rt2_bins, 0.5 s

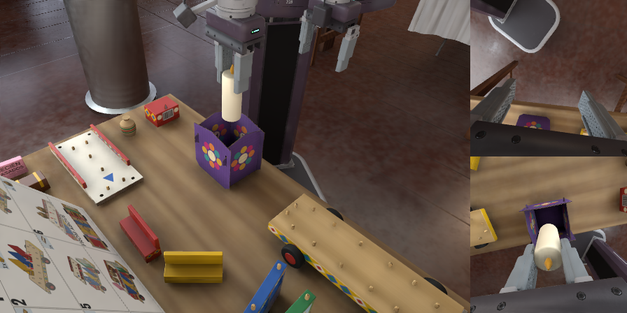R 377 -277 224, 1 0 -100, -88 -48 -1, 37. L 267 -48 201, 0 0 -100, 88 48 0, 94. Base. Camera 919 -405 550, -71 18 -68, 22 98 4

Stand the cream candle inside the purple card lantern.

0 129 127 86 128 128 128 172 128 128 128 128 128 128 0 128 128 128
